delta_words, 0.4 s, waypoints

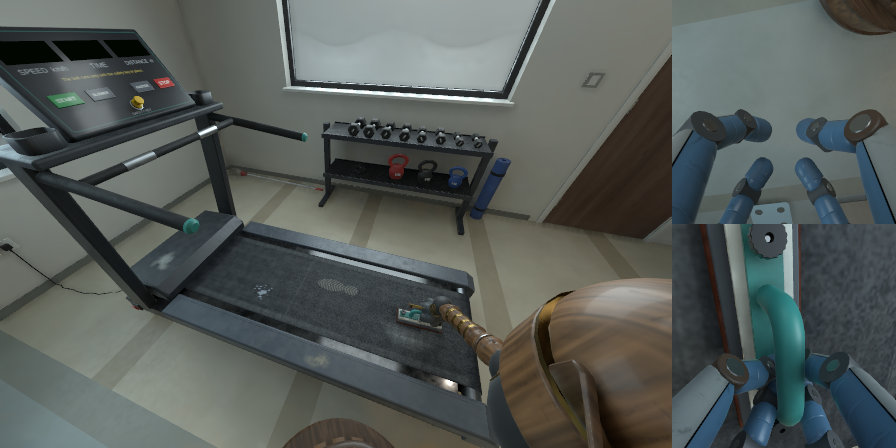R 484 1156 603, 8 94 33, 88 -23 43, 3, tips 0 -11 180, 10 -2 178, 6 11 184, -5 0 181. L -553 651 -300, 0 100 0, 96 0 29, 40, tips 0 30 179, 30 0 179, 0 -29 179, -30 0 179. Base. Head -17 40. Camera 1426, 0 64 76, 100 0 0

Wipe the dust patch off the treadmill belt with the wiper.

R right 87 down 5 near 38 tipright 1 close 3t500525484i471501479m494459473r534500476 L up 1 tipaway 0 open 1t500500500i500500500m500500500r500500500 B500500500
